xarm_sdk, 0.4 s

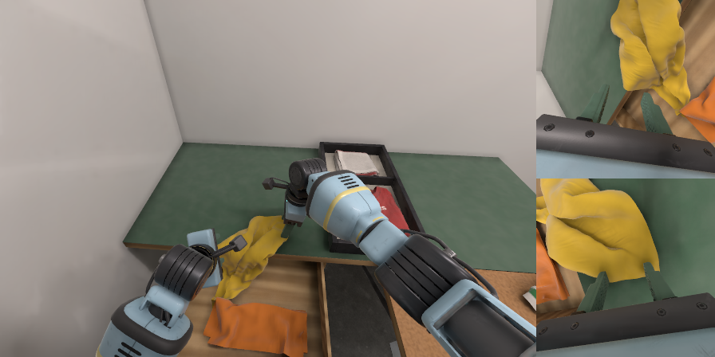R 590 -5 824, -1 21 -98, 100 0 -1, 54. L 467 163 870, 67 1 -74, -71 -26 -65, 49. Base. Head 5 42. Camera 141 7 1411, 74 6 -67, 9 -100 0
right.set_servo_cartesian([589.7, -4.9, 824.4, -179.6, -12.2, 90.1])
right.set_gripper_position(420)
left.set_servo_cartesian([466.8, 163.0, 870.4, -138.9, -9.8, -78.3])
left.set_gripper_position(382)
base.move(0.0, 0.0, 0.0)
head.move(5.0, 42.0)

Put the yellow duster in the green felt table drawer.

right.set_servo_cartesian([589.7, -5.2, 819.0, -179.6, -12.1, 90.1])
left.set_servo_cartesian([466.8, 163.0, 870.4, -139.0, -9.8, -78.2])
base.move(-0.1, 0.0, 0.0)
head.move(4.9, 41.9)
